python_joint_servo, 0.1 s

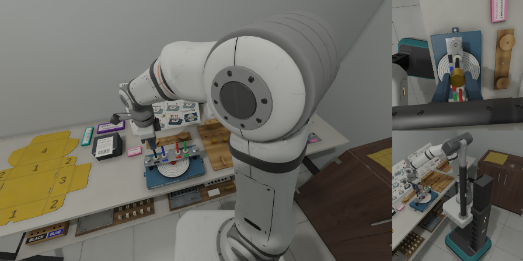R joints -46 11 113 0 56 121, 369 318 1072, 1 0 -100, 96 26 0, 25. Torso joints 514. Base. Camera 3 150 1544, 68 0 -74, 0 -100 0
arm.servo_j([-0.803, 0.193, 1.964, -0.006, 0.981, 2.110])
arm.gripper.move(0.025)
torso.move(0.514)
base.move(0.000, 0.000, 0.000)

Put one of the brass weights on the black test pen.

arm.servo_j([-0.810, 0.211, 1.974, -0.005, 0.952, 2.116])
arm.gripper.move(0.017)
